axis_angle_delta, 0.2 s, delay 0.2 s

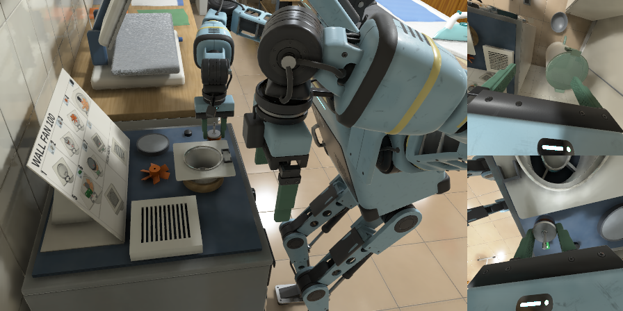R 397 -138 937, 0 0 -100, 100 0 0, 43. L 391 425 1250, 0 0 -100, 0 100 0, 110. Base. Camera 532 822 1630, -16 -76 -62, -98 17 4

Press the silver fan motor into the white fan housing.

right position: 2.3 5.4 5.5; rotation: -0.35 0.83 -0.42 0.2; gripper: 3.3
left position: 0.0 0.0 0.0
base: 0.0 0.0 0.0
